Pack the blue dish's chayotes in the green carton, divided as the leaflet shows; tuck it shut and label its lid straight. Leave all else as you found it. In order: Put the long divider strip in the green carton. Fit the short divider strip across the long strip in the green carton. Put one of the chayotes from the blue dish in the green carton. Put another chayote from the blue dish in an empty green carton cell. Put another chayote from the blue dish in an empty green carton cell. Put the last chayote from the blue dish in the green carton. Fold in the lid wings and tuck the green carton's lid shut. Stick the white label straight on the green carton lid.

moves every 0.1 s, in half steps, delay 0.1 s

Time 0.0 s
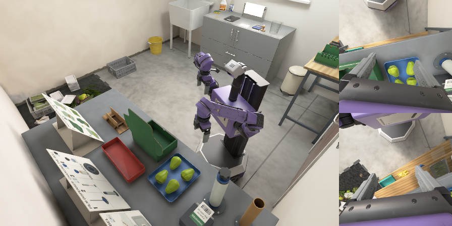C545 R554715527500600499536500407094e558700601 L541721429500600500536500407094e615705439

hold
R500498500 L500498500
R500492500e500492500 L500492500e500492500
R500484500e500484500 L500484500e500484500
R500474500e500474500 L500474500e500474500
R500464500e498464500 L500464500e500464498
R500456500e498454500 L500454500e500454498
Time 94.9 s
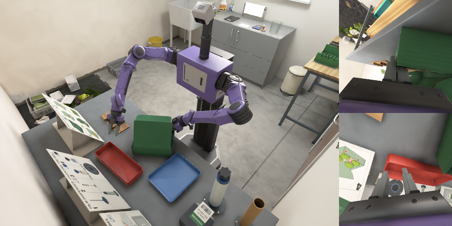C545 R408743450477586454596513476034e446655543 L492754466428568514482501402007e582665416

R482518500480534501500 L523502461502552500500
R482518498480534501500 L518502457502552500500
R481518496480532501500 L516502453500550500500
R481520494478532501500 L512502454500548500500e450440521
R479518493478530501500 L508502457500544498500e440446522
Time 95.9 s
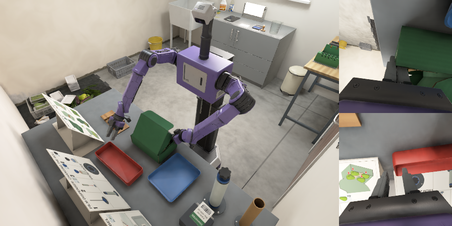C545 R401750448456572447578502438034e467652521 L498753452448567553429501430007e579651420

hold
hold
hold
L498502498500502500500
hold
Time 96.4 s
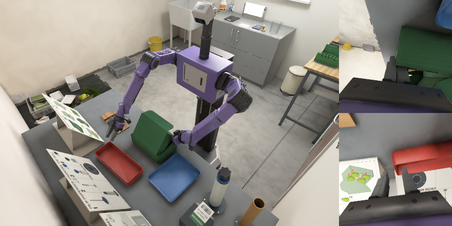C545 R400751447454571446576500435034e469654519 L498753451450567555427501432007e576650421

hold
hold
R490510487 L498502500500500500523
R479520477500498500500
R469530468 L498500500
R467532466 L500498498
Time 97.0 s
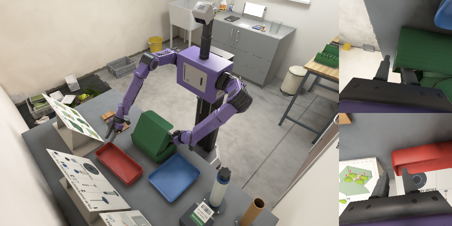C545 R399753445454571446576500436034e467656519 L498754451450567555427501432030e576650421

R468534470 L507488491e497482508
R472534471 L516476482e498466516
R476532473 L527460472e499446526
R479530477498500500466 L534448465e503436534
R484522484 L535442463e503432540
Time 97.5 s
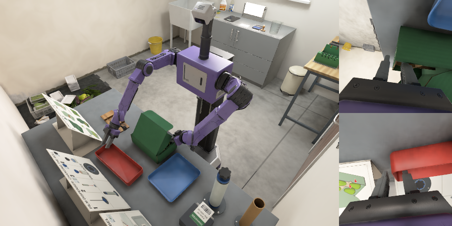C545 R393759439455571446577500436034e459669523 L501750448450567555426501432030e577646423

L532444465e503440540
L523460475
hold
hold
hold
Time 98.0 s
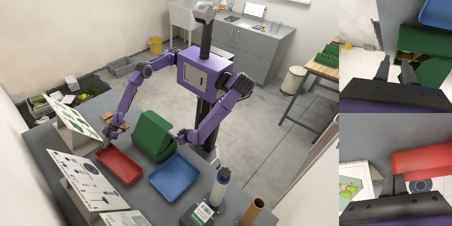C545 R392760438454570445577500436007e456674524 L506741443450567555426501432030e578636429

L498500498
hold
hold
hold
hold
L496500499
hold
hold
L496502499
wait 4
Re489508510
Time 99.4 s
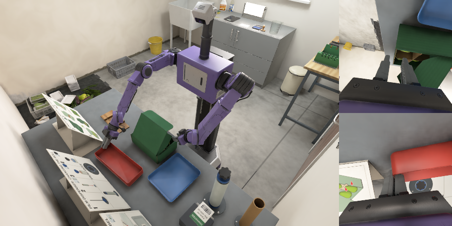C545 R392760438454570445577500436007e456674524 L506741443450567555426501432030e577635429

hold
Re478514519
hold
R502508500e477514523
R509508507502502500500e493494509
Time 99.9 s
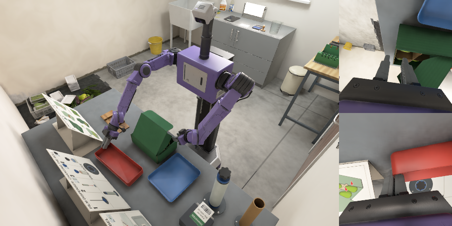C545 R392760438454570446577500436007e454675526 L506741443450567555426501432030e577635429

R517508518502506500500e513470490
R524506529502510500500e535448473
R530506540502514498500e531444476
R532508544502516498500
R532506546502516498500
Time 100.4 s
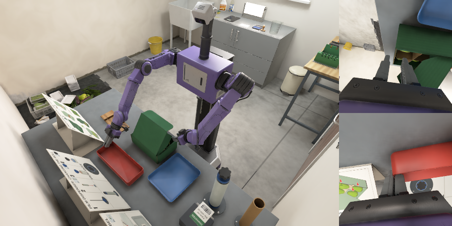C545 R395760441452571448573500432007e456670525 L506741442450567555426501432030e577635429

R532506542500514498500
R529506536500512498523
R522506525500508500500
hold
hold
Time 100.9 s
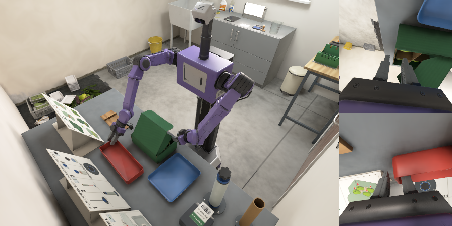C545 R400761448447571453567500426030e454663528 L505741443450567555426501432030e577635429

hold
hold
R503498504
R514482514
R526462531
R533442548
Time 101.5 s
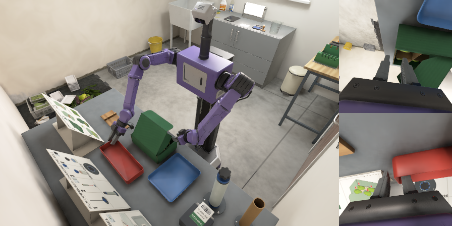C545 R401761449447571453567500425030e454662529 L505741442450567555426501432030e577635429

R532434560
R523448549
R512470531
hold
L500500498
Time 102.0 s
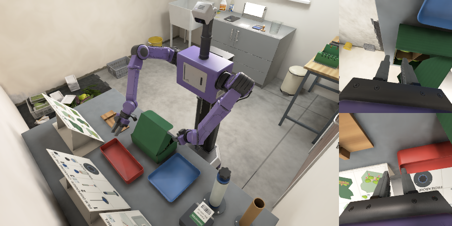C545 R406750458447571453567500425030e452650538 L506741443450567555426501432030e577635429

hold
hold
R502498502
hold
R507496509 L495502476494498501528e489498506
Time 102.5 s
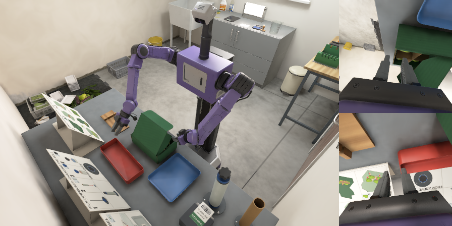C545 R406750458447571453567500425030e452649538 L506741442450567555426501432030e577635429

R520492526 L483508430484490504500e475498507
R533488550 L467510385475480509500e480504503
R544488575 L453504361466468517500
R553496592 L442494354459458522500
R556502600e474478578 L437480357451450527500
